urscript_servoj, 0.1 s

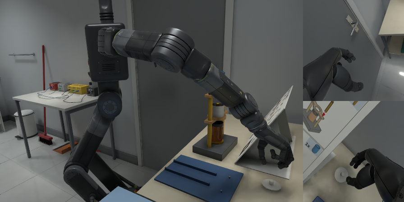R joints 83 60 -124 73 49 -32 81, 517 -515 94, -1 0 -100, 86 -51 0, 32, tips 15 23 125, 23 71 126, 6 70 126, -10 40 66, -21 39 60. L joints -20 63 44 132 66 -89 26, 325 426 344, 0 0 -100, -100 -10 0, 70, tips 15 -4 124, 24 -89 126, 6 -90 126, -10 -40 66, -22 -39 59. Torso joints 381. Base. Camera 41 -1089 503, 12 96 -27, 99 -14 -5
servoj([1.4446, 1.0523, -2.1566, 1.2821, 0.8597, -0.5550, 1.4083]) # right
rq_move(169) # right
set_thumb([0.015, 0.023, 0.125]) # right
set_index([0.023, 0.071, 0.126]) # right
set_middle([0.006, 0.070, 0.126]) # right
set_ring([-0.010, 0.040, 0.066]) # right
set_little([-0.021, 0.039, 0.060]) # right
servoj([-0.3513, 1.1015, 0.7724, 2.2983, 1.1475, -1.5557, 0.4477]) # left
rq_move(68) # left
set_thumb([0.015, -0.004, 0.124]) # left
set_index([0.024, -0.089, 0.126]) # left
set_middle([0.006, -0.090, 0.126]) # left
set_ring([-0.010, -0.040, 0.066]) # left
set_little([-0.022, -0.039, 0.059]) # left
set_torso([0.381])
set_base([0.000, 0.000, 0.0000])

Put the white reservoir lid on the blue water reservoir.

servoj([1.3906, 1.0185, -2.1429, 1.2193, 0.8420, -0.5155, 1.4352]) # right
set_ring([-0.010, 0.040, 0.065]) # right
set_ring([-0.010, -0.040, 0.065]) # left
set_little([-0.021, -0.039, 0.059]) # left
set_base([0.000, 0.000, -0.0002])
